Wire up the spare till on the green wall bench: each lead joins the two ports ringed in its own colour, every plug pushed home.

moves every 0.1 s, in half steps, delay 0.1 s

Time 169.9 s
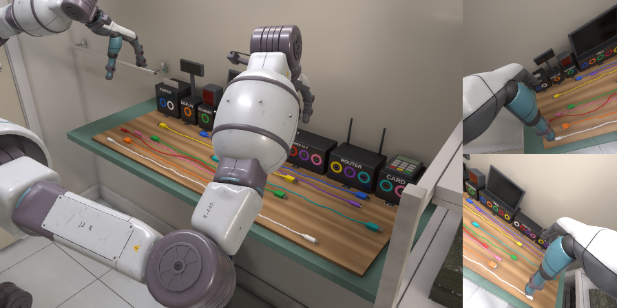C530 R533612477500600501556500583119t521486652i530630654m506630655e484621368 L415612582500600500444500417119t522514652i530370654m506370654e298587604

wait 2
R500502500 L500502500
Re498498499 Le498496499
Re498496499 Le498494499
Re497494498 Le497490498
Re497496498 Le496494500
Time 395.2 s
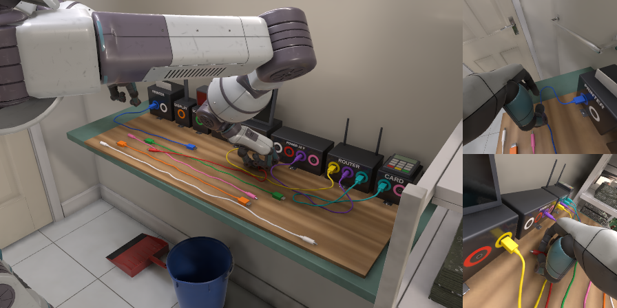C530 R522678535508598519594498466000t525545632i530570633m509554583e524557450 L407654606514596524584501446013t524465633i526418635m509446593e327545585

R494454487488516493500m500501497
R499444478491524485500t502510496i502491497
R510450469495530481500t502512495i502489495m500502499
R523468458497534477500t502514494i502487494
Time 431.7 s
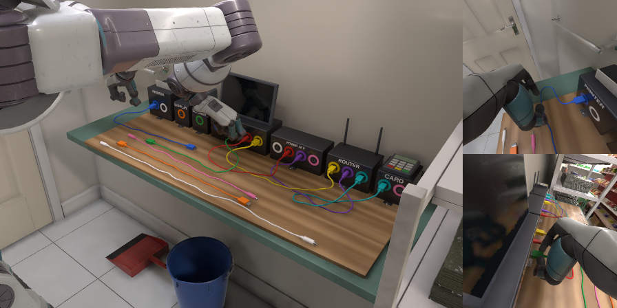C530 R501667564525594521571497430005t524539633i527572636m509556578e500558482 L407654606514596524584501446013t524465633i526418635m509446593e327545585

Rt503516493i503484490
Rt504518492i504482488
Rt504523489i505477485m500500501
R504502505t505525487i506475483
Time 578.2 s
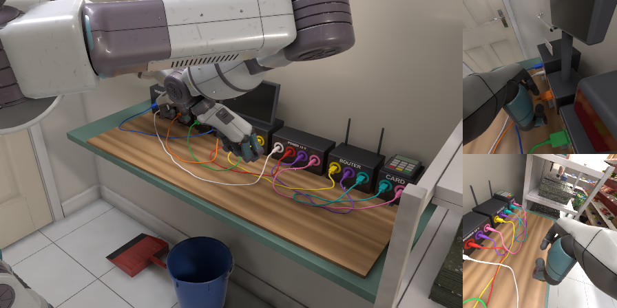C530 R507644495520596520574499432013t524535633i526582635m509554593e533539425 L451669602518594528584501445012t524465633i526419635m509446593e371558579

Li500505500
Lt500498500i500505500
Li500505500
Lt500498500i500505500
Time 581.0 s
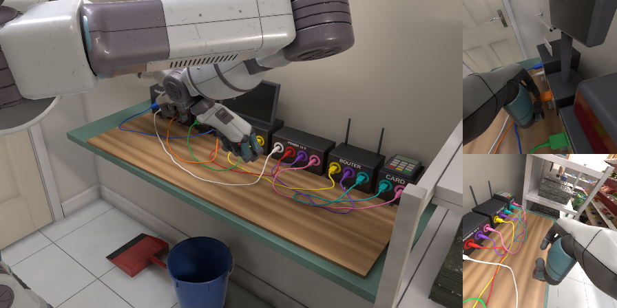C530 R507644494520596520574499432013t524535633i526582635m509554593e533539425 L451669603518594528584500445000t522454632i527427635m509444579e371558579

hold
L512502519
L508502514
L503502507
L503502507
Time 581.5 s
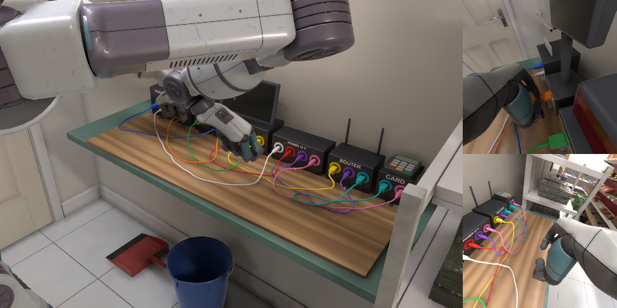C530 R507644494520596520574499432013t524535633i526582635m509554593e533539425 L451669603518594528584500445000t522453633i527427636m509444579e371558579

hold
hold
hold
L501502503
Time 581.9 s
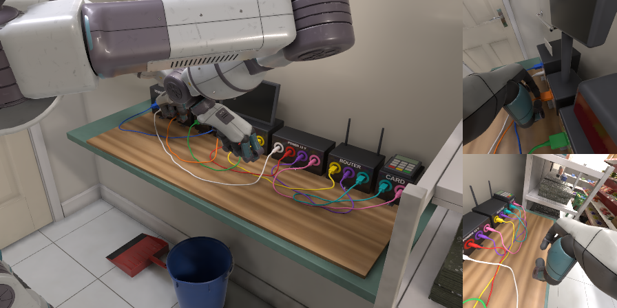C530 R507644494520596520574499432013t524535633i526582635m509554593e533539425 L451669603518594528584500445000t523453633i528427636m509444579e371558579

L496502500t503487492i502514491m500501503
L496502500t502502499i500501497m500500507
L494500499t501511501i499491500m500503511
Lt501513501i499489500m500501510
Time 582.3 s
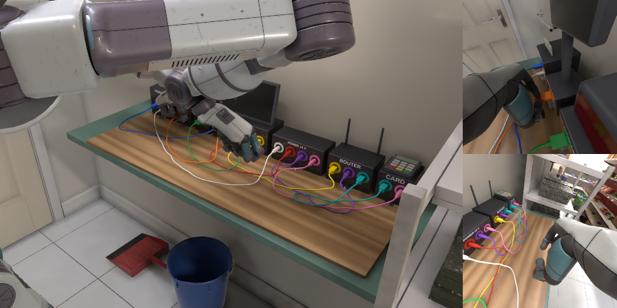C530 R508645495519596520574499432013t524535633i526582635m509554593e533539425 L450669603518594527584500445000t524456632i527427634m509446585e370558579

L497498498t500512501i498489501m500500507
L498496499t500505500i499496500m500499504
L498490496
L495474492e495476504
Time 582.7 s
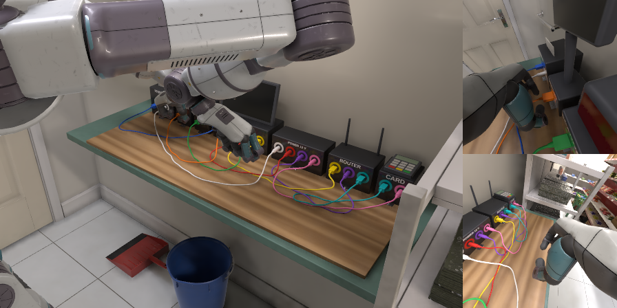C530 R507644495520596520574499432013t524535633i526582635m509554593e533539425 L449668602518594528584500445015t524467633i526417635m509446593e369558579

L486460484
L463450468499500502500
L437450454
L414454464496500502500
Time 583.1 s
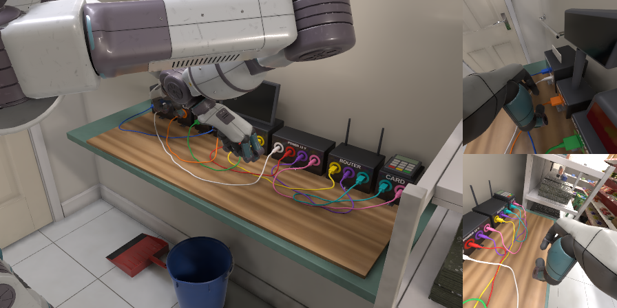C530 R508644495519596520574499432013t524535633i526582635m509554593e533539425 L442659596517595528584501445015t524467633i526417635m509446593e363550582

L404460484
L399466497496500502500
L398470501496500502500
L400470500
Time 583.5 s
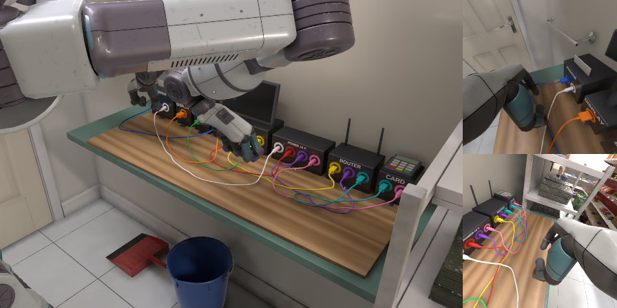C530 R507644495519596520574499432013t524535633i526582635m509554593e533539425 L422652594517595526583500445015t524467633i526417635m509446593e343544585

L406470501498500503500
L416474500498500503500e418474497
L426478502
L441482501498498503500
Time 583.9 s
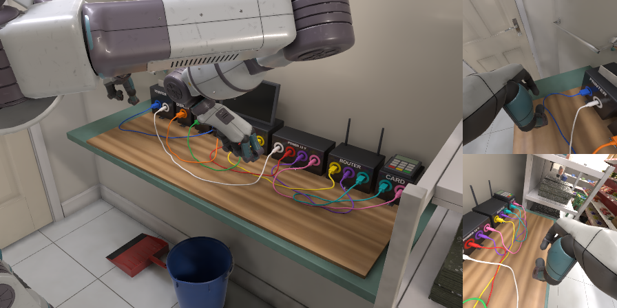C530 R507644495520596520574499432013t524535633i526582635m509554593e533539425 L405646594516596524583500444015t524467633i526417635m509446593e325539584

L453486500
L475492499
L493496500500500500500
hold
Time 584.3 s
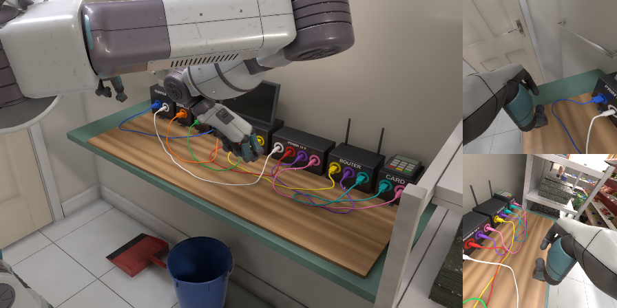C530 R507644495520596520574499432013t524535633i526582635m509554593e533539425 L398644594515596524583501445015t524467633i526417635m509446593e319538584

L502500501
R504500500t500501500i500498500
R526504500t500504500i500495500
R553510497502500501500
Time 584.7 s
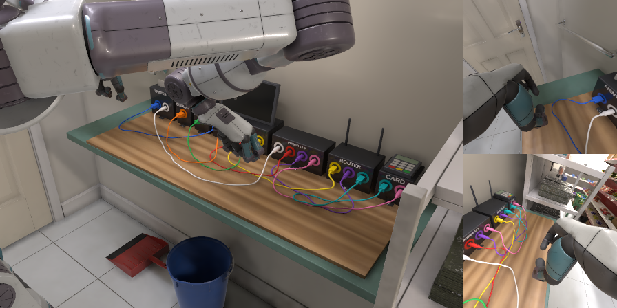C530 R509645495520596520574499432011t524536633i526580635m509554593e533539424 L398644594515596524583501445015t524467633i526417635m509446593e319538584

R580516495504500505500t500504500i500497500
R599520495506500506500t500498500
R606522495507500507500t501503498i501495498m500500498
R608522496509500505500t500499500i500499500m499500500e511524425
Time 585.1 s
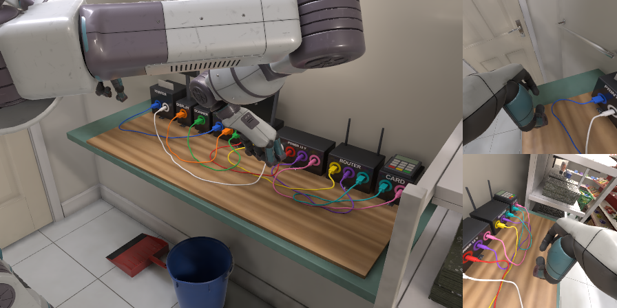C530 R528648494516596523574504432007t524538633i526576635m509554593e536539412 L399644594515596524583501445015t524467633i526417635m509446593e319538584

R609522494509500505500i500499500e507528427
R610524492509500505500t500501501i500502501m500500501
R611518495509500505500t500501500
R609522494509502505500
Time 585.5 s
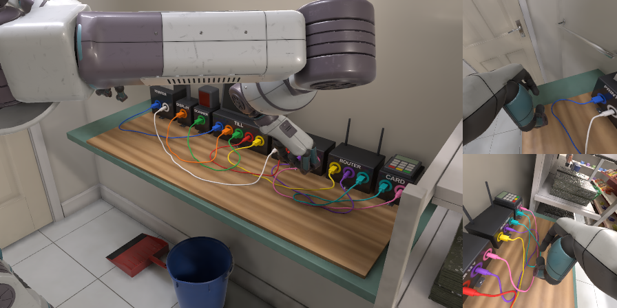C530 R550653493512595528573511433006t524539633i527576635m508554593e537543399 L399644594515596524583501445015t524467633i526417635m509446593e319538584

R608522496509502505500
R610522497509500505500
R608522496509500505500e501508487 L500500500
R601524496509500505500e500510496
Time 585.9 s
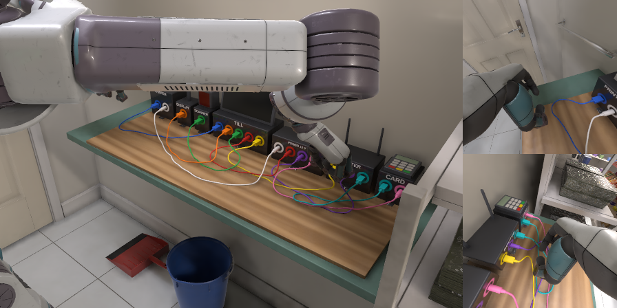C530 R571657493507594533572518433005t524540633i527576635m509554593e537546395 L399644594515596524583501445015t524467633i526417635m509446593e319539584

R584532500507502504500e500516504
R562542505508502502500e499524513
R535550507506500501500e499526521
R515546509504500500500
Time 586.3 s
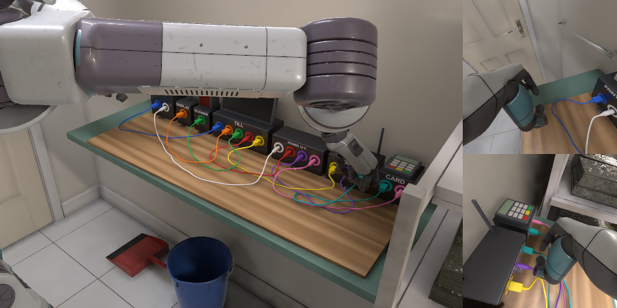C530 R585665493505593537571523433005t524540633i527576635m509554593e537550397 L398645594515596524583501445015t524467633i526417635m509446593e319539584

R505526508
hold
R500500500500500500500
R498500499
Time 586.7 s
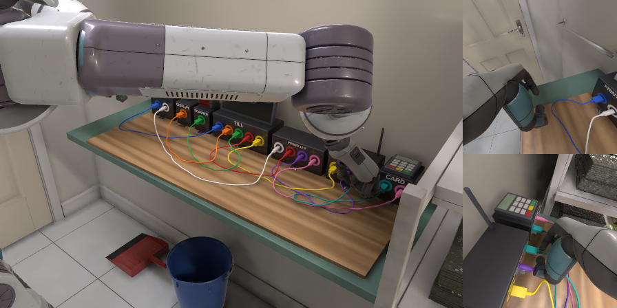C530 R586668494505592538571524434005t524540633i527576635m509554593e536552399 L399644594515596524583501445015t524467633i526417635m509446593e319539584

hold
hold
hold
R501500498t500504500i500497500
R503500499t500505500i500495500
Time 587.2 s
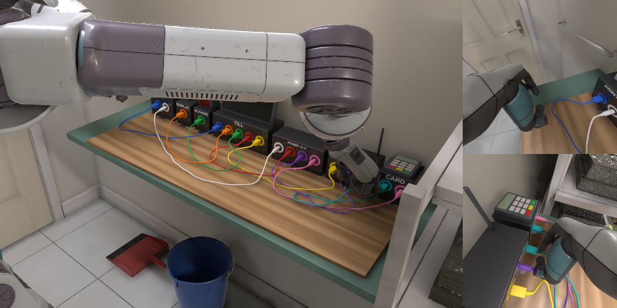C530 R586669494504593538571524434005t524540633i527576635m509554593e536552399 L399644594515596524583501445015t524467633i526417635m509446593e319539584

R503500499
Rt500504500i501495500
Ri501495500
R501500503t500503500i501495500
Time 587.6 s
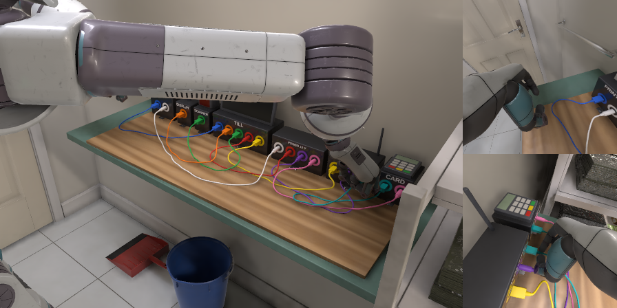C530 R586669494504593538571524434000t524545633i527570635m509554593e536552399 L399644594515596524583501445015t524467633i526417635m509446593e319539584

R505500508t500503500i499500500
R509500512t500499500i500499500
R511500516t501507496i501491495m500500498
R511500516t503515491i504483490m500499496
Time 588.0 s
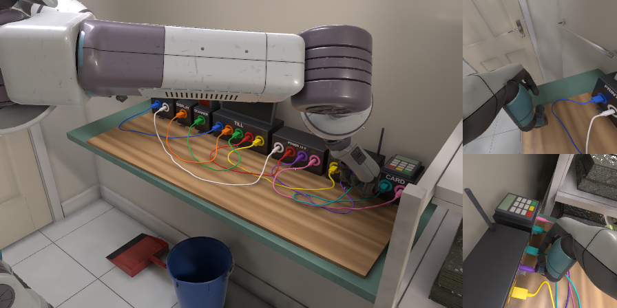C530 R587669495504593538571524433000t523546633i527569636m509554593e536552400 L398644594515596524583501445015t524467633i526417635m509446593e319539584

R510498518t505521488i505479486
R508496517m500500496
R508496517i504480488m500500496
R508496514m500500496
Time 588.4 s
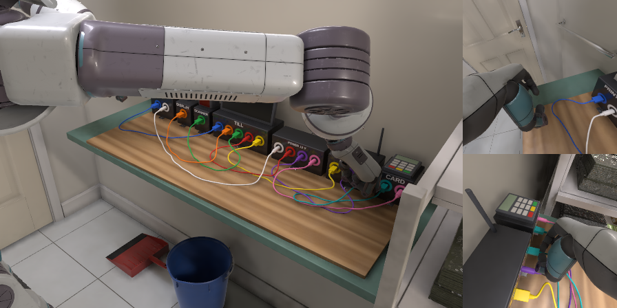C530 R588669495505593538570524433000t523548632i528568635m509554588e536553401 L398644594515596524583501445015t524467633i526417635m509446593e319539584

R502496508m500500496
R496496500m500500496
R496498500
R495498501t504519489i504480487m500500496
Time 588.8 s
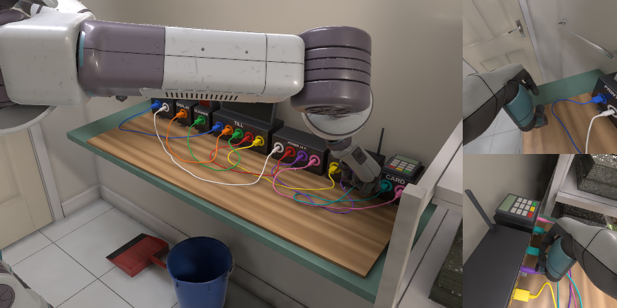C530 R587669495505592538570524433000t524548632i528567635m509554583e536552400 L399644594515596524584501445015t524467633i526417635m509446593e319538584

hold
hold
R500498504m500501499
Rt503513493i503487491m500501502
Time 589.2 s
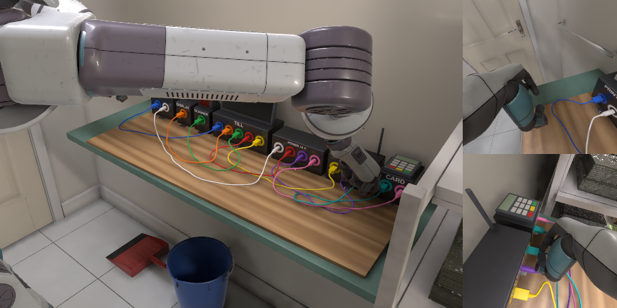C530 R587669495504593538570524433000t524548632i528567635m509554580e536552400 L399644594515596524584501445015t524467633i526417635m509446593e319539584

Rt501501498i500499497m500500507
R499498502t500493501i499508500m500497510
Rt500491501i499509500m500499510
R498498499t501491502i499509501m500500503
